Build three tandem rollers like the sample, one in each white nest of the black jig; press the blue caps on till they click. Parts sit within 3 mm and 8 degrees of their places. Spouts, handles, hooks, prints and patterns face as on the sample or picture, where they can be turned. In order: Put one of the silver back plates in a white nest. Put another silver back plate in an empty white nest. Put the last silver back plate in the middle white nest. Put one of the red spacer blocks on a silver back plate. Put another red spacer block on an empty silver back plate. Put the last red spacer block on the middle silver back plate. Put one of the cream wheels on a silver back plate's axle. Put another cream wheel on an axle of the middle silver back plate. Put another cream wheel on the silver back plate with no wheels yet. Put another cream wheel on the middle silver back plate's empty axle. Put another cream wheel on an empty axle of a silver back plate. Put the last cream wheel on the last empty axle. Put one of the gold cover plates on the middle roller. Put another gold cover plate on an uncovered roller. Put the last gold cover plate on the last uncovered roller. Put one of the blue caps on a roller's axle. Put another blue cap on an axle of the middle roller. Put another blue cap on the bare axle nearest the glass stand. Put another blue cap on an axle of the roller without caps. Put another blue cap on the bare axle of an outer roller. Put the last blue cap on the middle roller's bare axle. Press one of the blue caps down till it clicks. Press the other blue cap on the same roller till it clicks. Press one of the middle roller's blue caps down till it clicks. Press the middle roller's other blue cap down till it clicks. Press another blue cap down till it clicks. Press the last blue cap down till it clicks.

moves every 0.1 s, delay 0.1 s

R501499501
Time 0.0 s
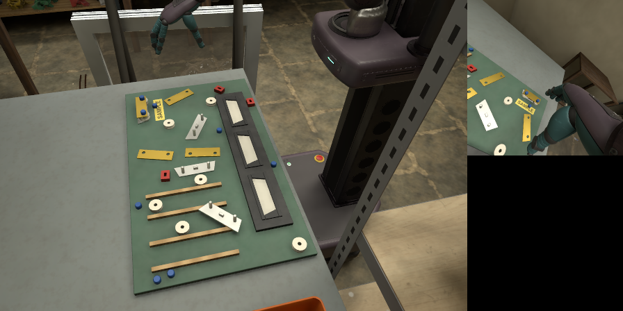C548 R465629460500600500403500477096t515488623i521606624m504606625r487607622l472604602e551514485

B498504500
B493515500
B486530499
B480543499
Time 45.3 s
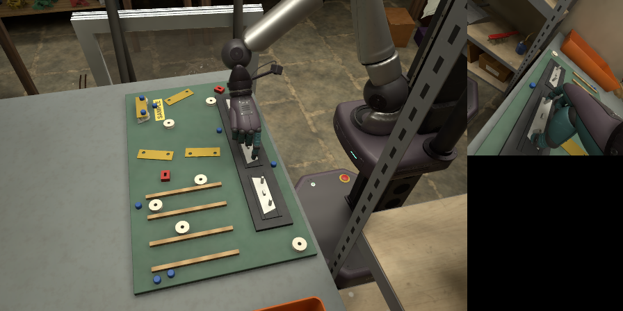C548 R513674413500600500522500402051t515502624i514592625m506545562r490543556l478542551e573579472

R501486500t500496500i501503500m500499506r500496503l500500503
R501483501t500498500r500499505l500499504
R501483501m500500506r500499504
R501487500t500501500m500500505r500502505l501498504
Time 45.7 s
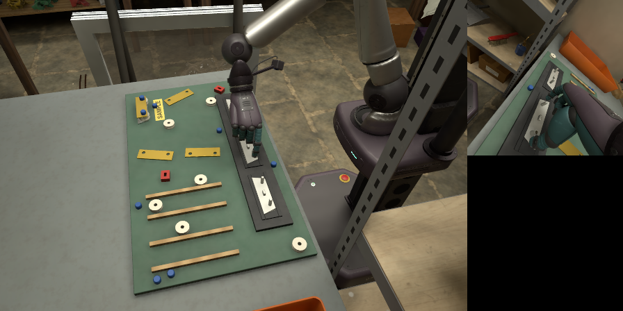C548 R513670413499600500522500402057t515497624i515595625m506544568r490541560l478541554e575578472

Rm500499505r500499505
Rl501499503
R501498500r500499503
Rm500500501l500500502
hold
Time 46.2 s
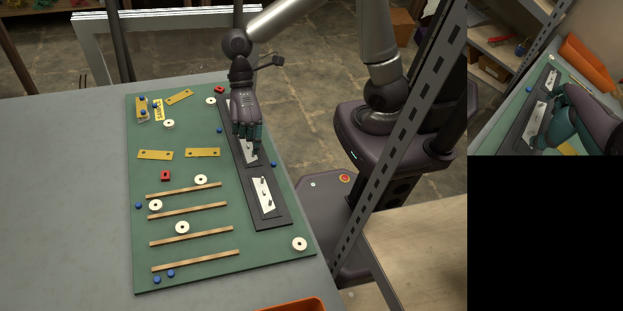C548 R513667413499600500522500402056t515498624i515595625m506543574r490540566l479539559e576577471

R500498500500501500500t500514500i500487500
R497496499500503500500
R492494497500507500500t500514500i500487500
R487495495500513500500t500512500i500488500
R481497493500518500500t500511500i500488500
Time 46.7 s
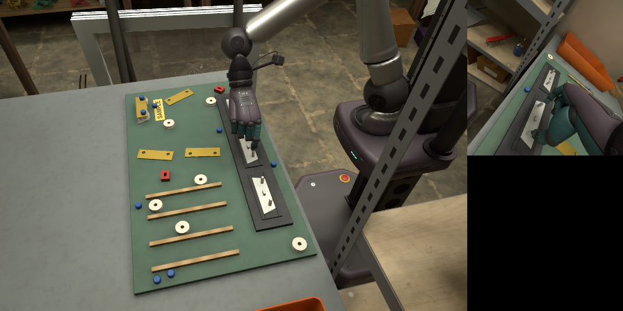C548 R512666413500600500519500402036t515511624i515583625m506543574r490540566l478539560e576577470

R477499491500522500500t500501500i500498500
R475499490500524500500t500505499i500494499m500500498r500500497l501500498
R474499489500525501500t500502500i500497500m499500500r499500500l501500500
R473499489500525501500r500500501
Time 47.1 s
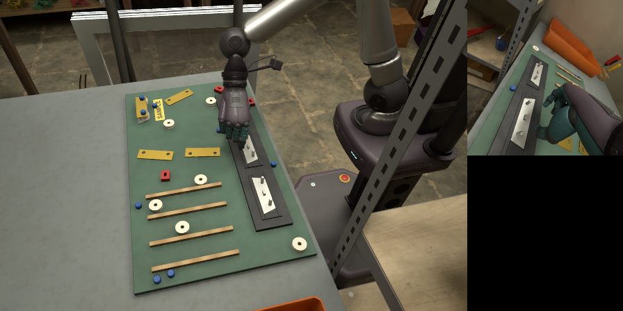C548 R505666410500600500498500400025t515518624i515574625m506543574r490540566l479539559e576576468

R473499489499525501500t500498501i500501501m500500501r500500501l500500501
R473499488499525501500t500504500i500496500m501500500r500500499l500500499
R473499489500525501500t500502500i500499500m500500501r500500499l500499500
R473499489500525500500t500505499i500495499m500501500l500500499
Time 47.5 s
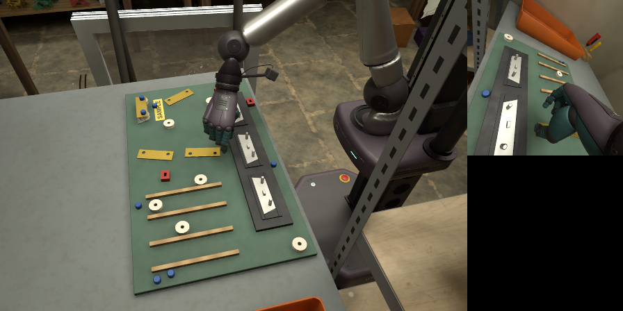C548 R497666406500600500471500404021t515521624i515571626m506543574r490540566l479539559e575576465

R473499489500525500500t499500500i500501500m500500501r500500501l500500501
R473499489500525500500t500499500
R473499489500525501500
R473499489500525501500
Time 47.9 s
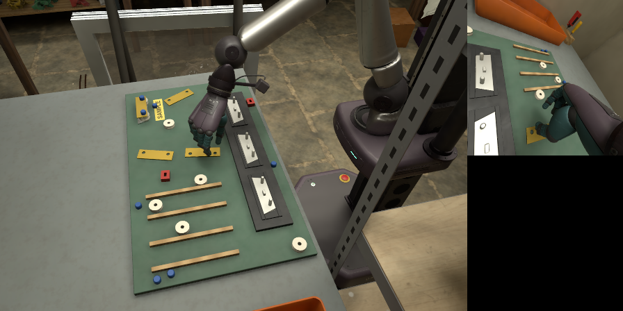C548 R488666403501600500446500416018t515524624i515570625m506543574r490540566l478539560e573575459

R473499489500526501500
R473499488500526501500
R473499488500526501500
R473499489500525500500
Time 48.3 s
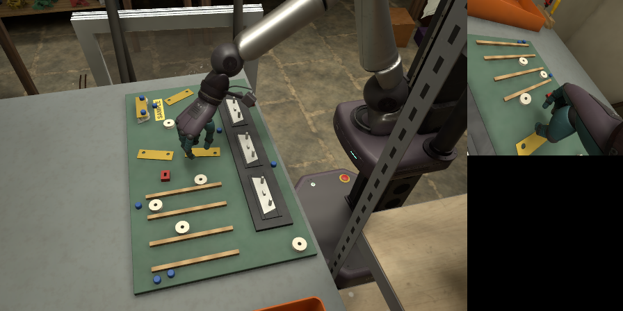C548 R479666399500600500424500435019t515523624i515570625m506543575r490540566l478539560e571575450

R473499489500525500500
R473499489500525500500
R473499489500525501500
R474503489500525501500
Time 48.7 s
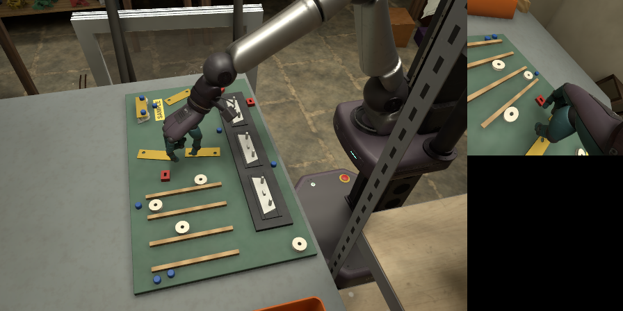C548 R470666395501600500409501458019t515523624i515570625m506543575r490540566l478539560e568577439

R475511490500523501500
R479517491500520501500
R484519494500515501500
R491516496500510501500
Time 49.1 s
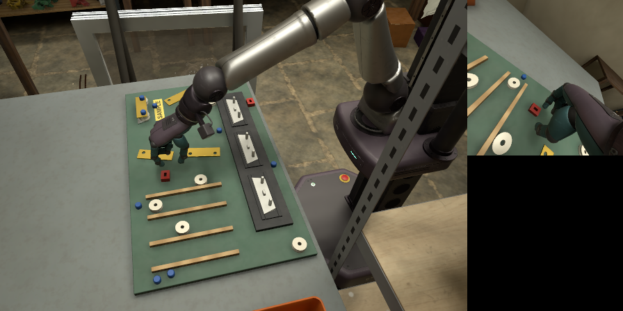C548 R462669392501600500402501482019t515523624i515570625m506543575r490540566l478539560e565581426

hold
R499504500
hold
hold
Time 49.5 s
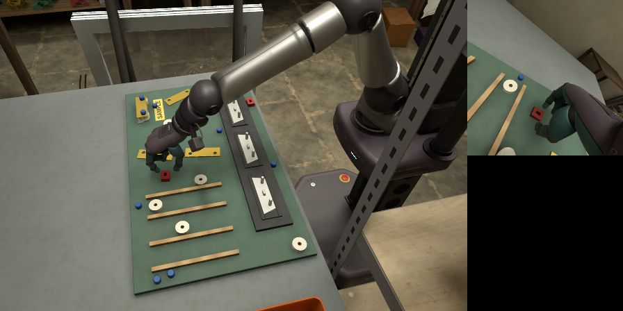C548 R459673391500600500400500491019t515523624i515570625m506543575r490540566l478539560e563583421

hold
R499501500t500503500i500497500
R497503499t500504500i500496499m500500499r500500499l500500499
R497507498t500503500i500498500r500501500
R497510498t500503500i500497500r500500499
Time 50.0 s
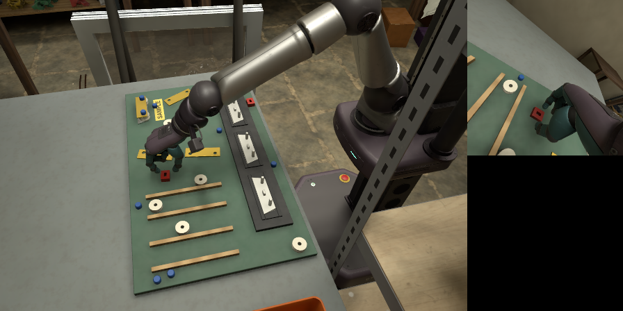C548 R459674390500600500400500491016t515525624i516568625m506543574r490540566l478539560e562584421

R499511499t500499500i500501500r500500501l501500500
R500509500t500504499i500496499r500500499
Rt499499500i499501500m500500501r500500501
hold
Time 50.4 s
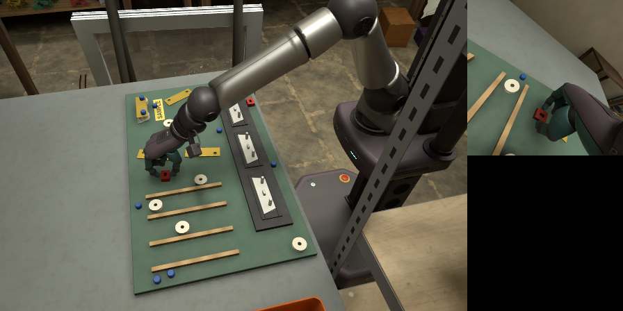C548 R458677390500600501400500491013t515527624i516567625m507543574r490540566l479539559e561585419

Rt500498501
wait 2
Rt500506500i500495500
R500500501
Rt500506500i501495500
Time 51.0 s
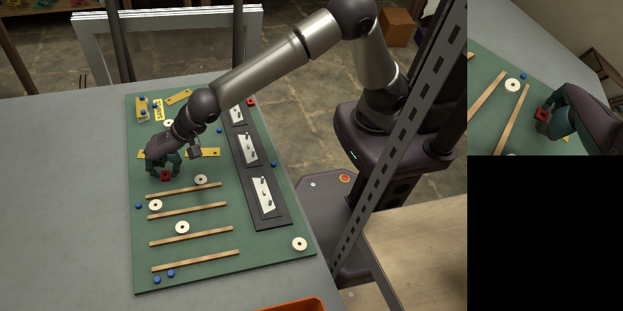C548 R458678390500600500400500491013t515527625i515567625m507543574r490540566l479539559e561585419

Rt500501500i500499500
Rt501505499i501495499m500500499r500500499
Rt501509497i501491497m500500497r500500497l500500498
R501498501t501512496i502488496
R501495501m500500497r500500497l501500497
R504488501t501512497m500500497r500500497
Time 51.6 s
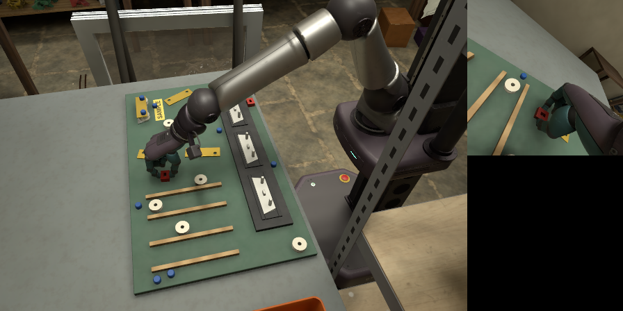C548 R458678390500600500400500491007t515531624i515563625m507543572r490540564l479539558e560585419

R508482500m500500497r500500497l501501497
R520473496499499500500m500500497r500500497
R533468493499498500500
R549472489500497500500m500500497r500500497l500500498
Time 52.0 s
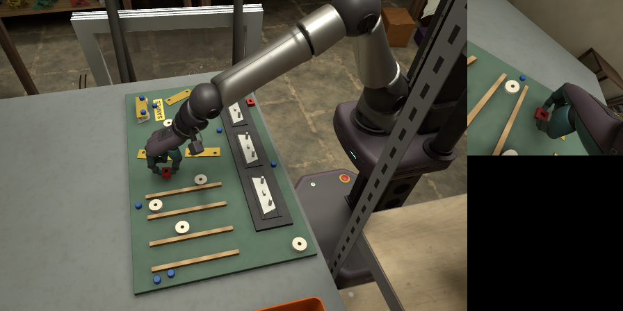C548 R460673389500600500400500491007t515531624i516563625m507543569r490540561l479540555e563583420

R561481486500496500500
R568490484500496499500m500500497r500501497l500500498
R571496484500495499500
R572498484500495499500m500501498l500501499
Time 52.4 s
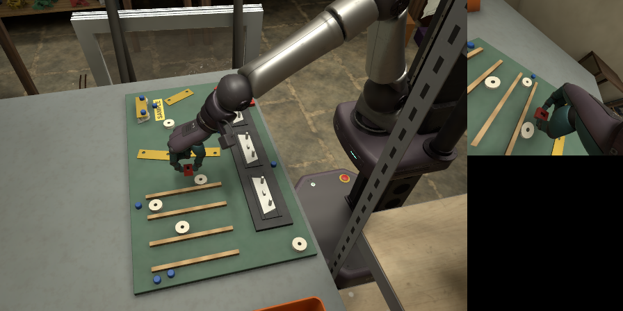C548 R477666385499600500401499487007t515531624i516563625m507543566r490540558l479540553e577575423

R572499484500495499500
R572499484500496500500m500501498r499501499l500501499
R570500484500496500500
R564502486500496500500
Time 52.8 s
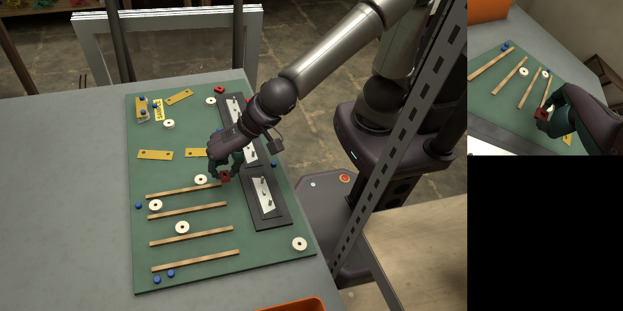C548 R497666380500600500402500482007t515531624i516563625m507544564r490541557l479541552e592570427

R554504488500496499500i501489497r500502499l500501500
R539509492
R525512495
R513511498
